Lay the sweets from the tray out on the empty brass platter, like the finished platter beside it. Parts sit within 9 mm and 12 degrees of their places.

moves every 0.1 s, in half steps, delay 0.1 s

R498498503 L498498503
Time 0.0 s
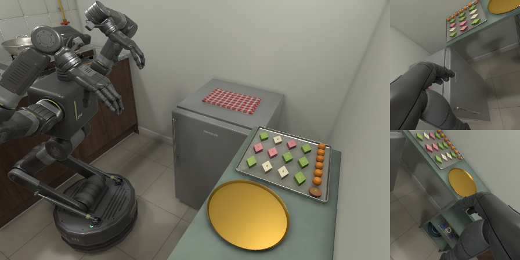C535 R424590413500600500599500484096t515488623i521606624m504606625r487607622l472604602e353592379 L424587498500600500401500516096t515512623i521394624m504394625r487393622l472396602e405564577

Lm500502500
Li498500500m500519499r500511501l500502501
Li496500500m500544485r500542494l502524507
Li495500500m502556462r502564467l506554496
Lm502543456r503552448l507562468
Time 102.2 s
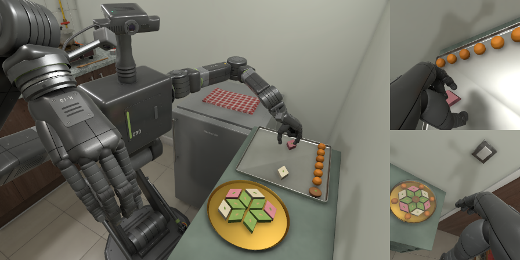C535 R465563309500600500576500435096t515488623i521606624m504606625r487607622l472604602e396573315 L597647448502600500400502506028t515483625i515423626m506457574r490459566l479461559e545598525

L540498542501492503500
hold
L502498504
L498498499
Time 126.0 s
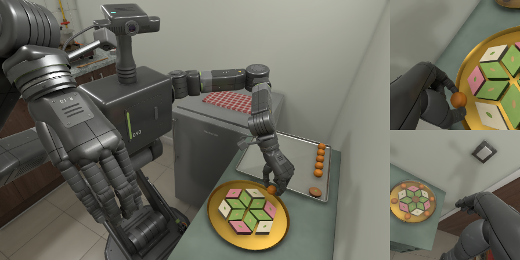C535 R465563309500600500576500435096t515488623i521606624m504606625r487607622l472604602e396573315 L562649382500600500441500581015t515474624i515433625m506456566r490458559l478460554e560592480

L502518501
L503536502499498502500
L503540502
L501528503t500495499i501504499
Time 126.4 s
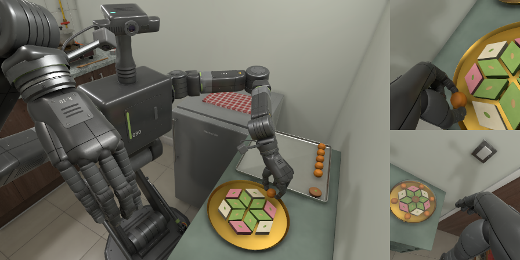C535 R465563309500600500576500435096t515488623i521606624m504606625r487607622l472604602e396573315 L563653382500600500440500580015t515474624i515433625m506456566r490458559l478460554e560594480

L499516502t500498500i500502500
Lt500501500i500499500
L499500502t500501500i500499500
Lt500502500i500498500
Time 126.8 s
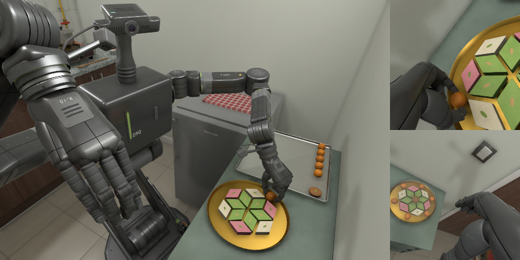C535 R465563309500600500576500435096t515488623i521606624m504606625r487607622l472604602e396573315 L563657382500600500440500580017t515476624i515432625m506456566r490458559l478460554e560596480

Lt500503500i500498500
Lt500504500i500496500
Lm500500502r500500501l500500501
Lm500501504r500500502l500501502
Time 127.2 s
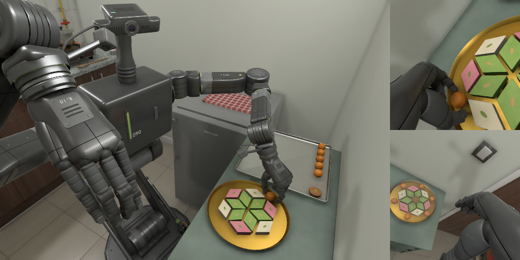C535 R465563309500600500576500435096t515488623i521606624m504606625r487607622l472604602e396574315 L563657382500600500440500580022t514479624i515428625m506456566r490458559l478460554e560596480

Li500499500m500500505l500501504
Lm500500505r500500502l501501504
L500498504m500501503r500500502
Lm500500502r500500502
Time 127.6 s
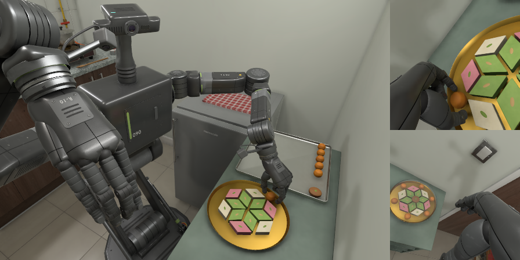C535 R465563309500600500576500435096t515488623i521606624m504606625r487607622l472604602e396574315 L563657382500600500440500580024t514480624i515427625m506456572r490458562l478461558e560596480

Lm500500502r500500502l500500501
Lr500500502
hold
L499488502r500501501
L499470502r500501501
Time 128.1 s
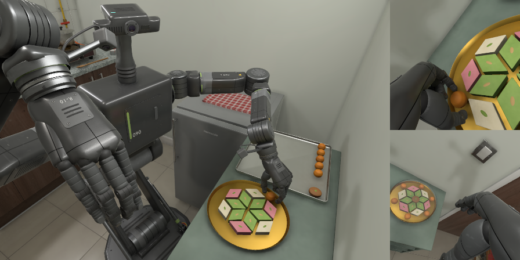C535 R465563309500600500576500435096t515488623i521606624m504606625r487607622l472604602e396573315 L563657382500600500440500580023t514480624i515426625m506457574r490459565l478461559e560596480

L502456504500498500500
L507450511500494500500
L524460526500490500500e497478521
L544476544500484500500e496486539
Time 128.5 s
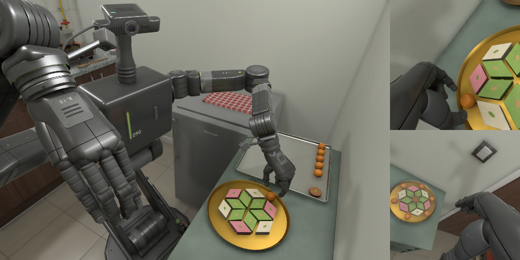C535 R465563309500600500576500435096t515488623i521606624m504606625r487607622l472604602e396573315 L564648383500600500438500579023t514480624i515426625m506457574r490460565l478461559e560593481

L565492563500480500500e493494552
L577498575500478500500
L584498579500480500500
L583498580500480500500
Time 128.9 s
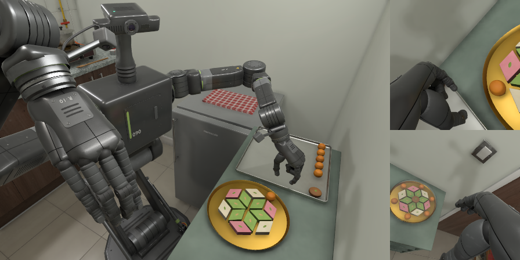C535 R465563309500600500576500435096t515488623i521606624m504606625r487607622l472604602e396573315 L578647396500600500428500569023t514480624i515426625m506457574r490460565l478461559e559592491

L585496581501480498500
L583498580501478498500
L585498581501478498500e486504545
L583498580500478500500e487498534
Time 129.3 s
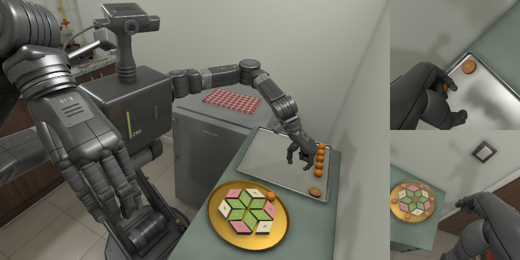C535 R465563309500600500576500435096t515488623i521606624m504606625r487607622l472604602e396573315 L595647412500600500418500558023t514480624i515426625m506457574r490460565l478461559e556594502

L584496579500480500500
L584496579501480498500
L583500580501480498500
L584496579499478497500
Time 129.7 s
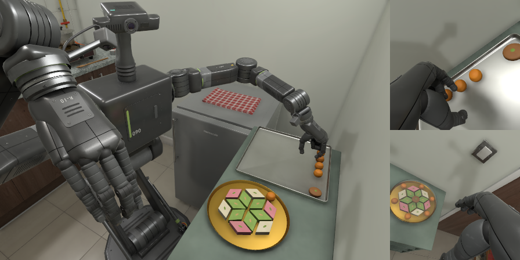C535 R465563309500600500576500435096t515488623i521606624m504606625r487607622l472604602e395573315 L613647428500600500411500546023t514480624i515426625m506457574r490460565l478461559e554594509

L585498581500478500500
L583498580500480500500
L576496572501482498500e504494493
L563496559501484498500
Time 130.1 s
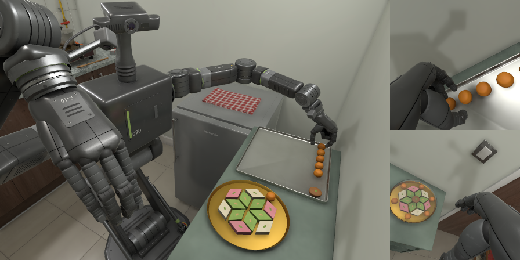C535 R465563309500600500576500435096t515488623i521606624m504606625r487607622l472604602e395573315 L630647445499600500405499532023t514480624i515426625m506457574r490460565l478461559e553595510

L541494540501488498500
L517496519
L502498504
hold
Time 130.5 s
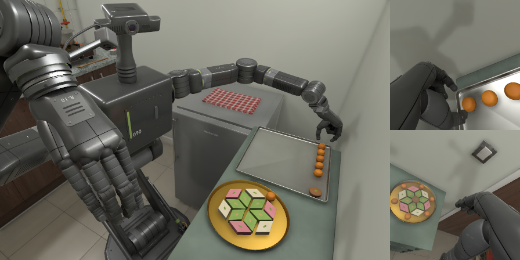C535 R465563309500600500576500435096t515488623i521606624m504606625r487607622l472604602e396573315 L638647452500600500403500526023t514480624i515426625m506457574r490460565l478461559e554595509

hold
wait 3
L497496498
hold
hold
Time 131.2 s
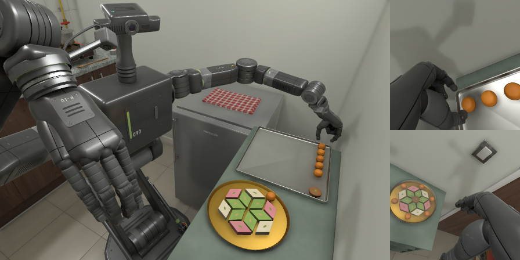C535 R465563309500600500576500435096t515488623i521606624m504606625r487607622l472604602e396573315 L637647451500600501403500526023t514480624i515426625m506457574r490460565l478461559e554595509

hold
L495520501498500499500
L494542503
L495548504
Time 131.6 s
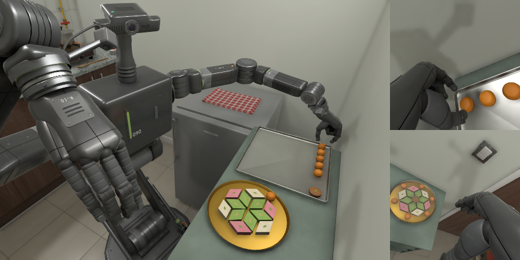C535 R465563309500600500576500435096t515488623i521606624m504606625r487607622l472604602e396573315 L637649451500600500403500526023t514480624i515426625m506457574r490460565l478461559e554595509

L499536502t501497500i500503500
L497520501t501495500i500505500
L497510501t500495500i500505500
Lt500495500i500505500
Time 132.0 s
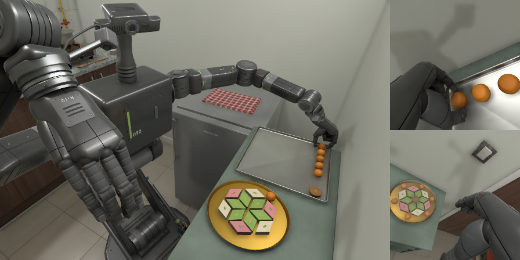C535 R465563309500600500576500435096t515488623i521606624m504606625r487607622l472604602e396573315 L637656452500600500403500526019t515477624i515430625m506457574r490460565l478461559e554598509

Lt500496500i500505500
L497498501499500502500t500499500i500502500
Lt500495499i500506499m500500498r500500499l501500499
Li501506498m500500497r500500497l501500497
